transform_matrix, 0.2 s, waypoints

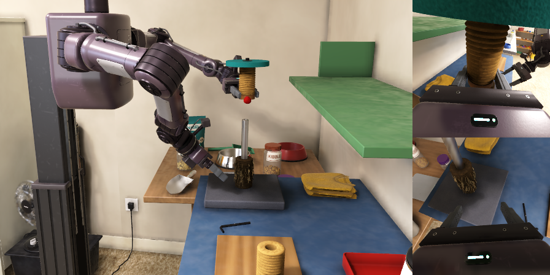R 417 -39 113, 64 30 -71, 42 -91 -1, 90. L 514 197 318, 34 -92 -20, -94 -35 0, 57. Base. Camera 468 -1263 556, -7 96 -26, 100 7 0
right matrix: 0.649 0.417 0.637 0.417 0.288 -0.909 0.302 -0.039 0.704 -0.012 -0.710 0.113; gripper: 0.090
left matrix: 0.072 -0.936 0.345 0.514 -0.184 -0.352 -0.918 0.197 0.980 0.002 -0.198 0.318; gripper: 0.057
base: 0.000 0.000 0.000

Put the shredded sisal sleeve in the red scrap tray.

right matrix: 0.556 0.426 0.714 0.422 0.255 -0.904 0.342 0.005 0.791 -0.007 -0.611 0.114
left matrix: 0.074 -0.936 0.344 0.515 -0.188 -0.352 -0.917 0.207 0.979 0.003 -0.202 0.319; gripper: 0.047
